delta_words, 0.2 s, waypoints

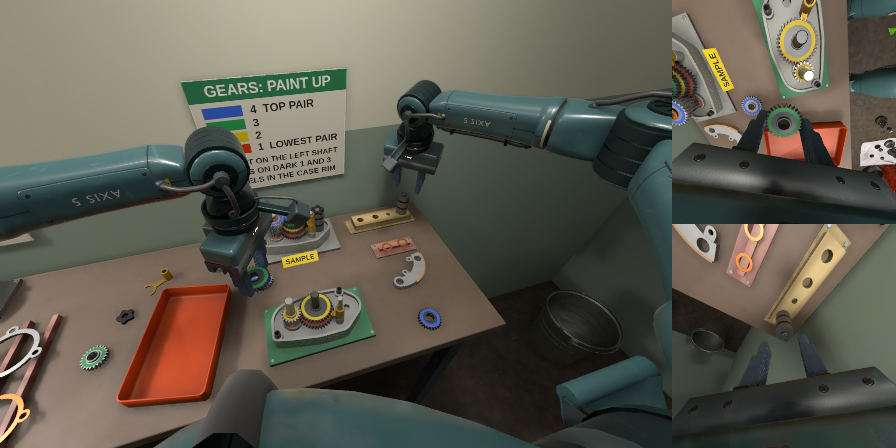R 169 388 543, 11 97 21, -89 0 46, 39. L -133 372 271, -1 100 0, -21 0 -98, 46. Base. Camera 497, 0 69 72, 100 0 0

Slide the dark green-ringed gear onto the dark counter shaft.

R right 0 L right 51 up 6 near 8 ccw 1 close 9
